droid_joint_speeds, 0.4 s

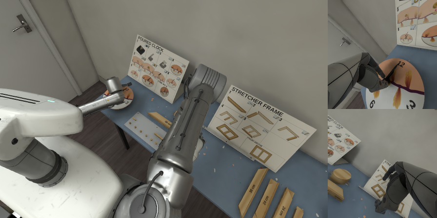R joints 101 17 -146 144 -159 114 -2, 457 -230 192, 52 -9 -85, 84 -11 53, 41, tips 12 11 130, 16 90 132, 6 47 80, -11 44 72. L joints 20 35 -34 104 2 -101 91, 598 356 69, 1 3 -100, -56 -83 -3, 3, tips 16 -37 135, 17 -65 136, 7 -47 80, -11 -44 71. Torso joints 872. Base. Camera 65 -276 1004, 50 27 -82, 47 -88 -1

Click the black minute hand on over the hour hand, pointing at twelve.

[0.00, 0.00, 0.00, 0.00, 0.00, 0.00, 0.00, 0.60, 0.000, 0.000, 0.000, 0.000, 0.000, 0.000, 0.000, 0.000, 0.000, 0.000, 0.000, 0.000, 0.00, 0.00, 0.00, 0.00, 0.00, 0.00, 0.00, 1.00, 0.001, -0.007, -0.003, 0.003, 0.017, -0.004, 0.000, 0.000, 0.000, 0.000, 0.000, 0.000, 0.000, 0.000, 0.000, 0.000]
